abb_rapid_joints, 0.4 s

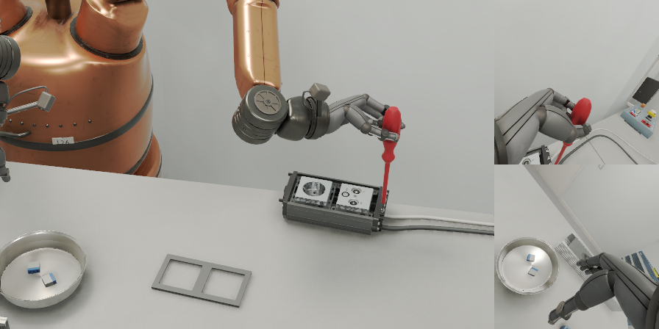R joints -34 57 -4 73 -55 39 66, 596 112 142, 0 0 -100, 100 0 0, 81, tips 13 -10 103, 18 89 104, 3 90 105, -11 90 102. L joints 53 50 38 65 58 -96 14, 426 710 220, 24 92 -30, 97 -25 0, 11, tips 13 -23 104, 13 -55 105, 5 -36 62, -8 -34 55. Torso joints 19. Camera 1452 640 987, -76 -12 -64, -16 99 0
T_ROB_R: MoveAbsJ [-34.0,56.7,-3.7,73.1,-54.5,38.8,66.3], vmax, fine, tool0;
T_ROB_R: g_MoveTo 80.6;
T_ROB_R: Set_thumb [12.5,-10.3,103.3];
T_ROB_R: Set_index [17.8,89.0,104.3];
T_ROB_R: Set_middle [3.3,89.6,105.3];
T_ROB_R: Set_ring [-10.6,89.9,102.2];
T_ROB_L: MoveAbsJ [53.2,50.1,37.7,65.2,57.7,-96.1,13.6], vmax, fine, tool0;
T_ROB_L: g_MoveTo 10.5;
T_ROB_L: Set_thumb [12.8,-22.7,104.1];
T_ROB_L: Set_index [12.8,-55.3,105.2];
T_ROB_L: Set_middle [5.2,-36.3,62.2];
T_ROB_L: Set_ring [-8.2,-33.5,55.0];
Set_torso [19.0];

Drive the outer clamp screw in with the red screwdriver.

T_ROB_L: MoveAbsJ [53.1,50.7,37.5,64.7,57.4,-95.7,13.6], vmax, fine, tool0;
T_ROB_L: g_MoveTo 0.0;
T_ROB_L: Set_thumb [16.8,-55.0,89.2];
T_ROB_L: Set_index [18.8,-23.8,89.4];
T_ROB_L: Set_middle [5.2,-36.3,59.2];
T_ROB_L: Set_ring [-8.2,-33.5,52.1];
